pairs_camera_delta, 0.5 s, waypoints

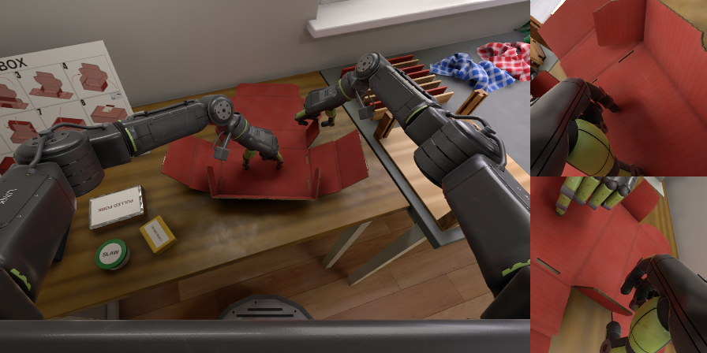R 145 -151 764, 1 43 90, -100 -5 3, 22, tips 17 21 107, 17 73 108, 6 44 74, -10 40 66, -21 39 60. L -4 -29 722, 1 53 84, -100 0 1, 53, tips 16 1 125, 15 -89 125, 6 -43 73, -10 -40 64, -21 -39 59. Base. Head 0 57. Camera 1409, 0 -54 -84

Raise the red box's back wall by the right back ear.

R: position x=+1 y=+3 z=+7 rotation rx=+0.1 ry=+0.1 rz=+0.0 grip=-9 thumb thumb_x=+0 thumb_y=+4 thumb_z=-1 index index_x=+0 index_y=-10 index_z=+0 middle middle_x=+0 middle_y=+0 middle_z=-1 ring ring_x=+0 ring_y=+0 ring_z=+0 little little_x=+0 little_y=+0 little_z=+0 | L: position x=-1 y=+11 z=+10 rotation rx=-0.2 ry=-1.4 rz=+1.1 grip=+2 thumb thumb_x=-1 thumb_y=-1 thumb_z=+0 index index_x=+0 index_y=-5 index_z=+0 middle middle_x=+0 middle_y=+0 middle_z=+0 ring ring_x=+0 ring_y=+0 ring_z=+0 little little_x=+0 little_y=+0 little_z=-1 | base forward=+0 left=+0 turn_left=+0.0
